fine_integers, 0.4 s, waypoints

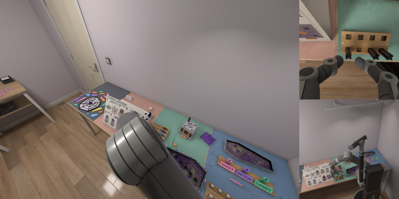R 261 478 101, 0 -5 -100, 1 -100 5, 24, tips 0 -25 176, 30 124 157, 0 23 178, -30 125 157. Base. Head 33 42. Camera 10 203 868, 62 41 -66, 55 -83 0
26092,47813,10083,30942,86,24,2382,0,-2452,17588,3034,12436,15708,0,2260,17815,-3034,12470,15695,0,0,0,5835,7257

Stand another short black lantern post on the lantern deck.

26061,47804,7158,30931,88,15,1257,0,-1822,17587,3034,12418,15757,0,1615,17817,-3034,12489,15692,0,1,-3,5834,7257
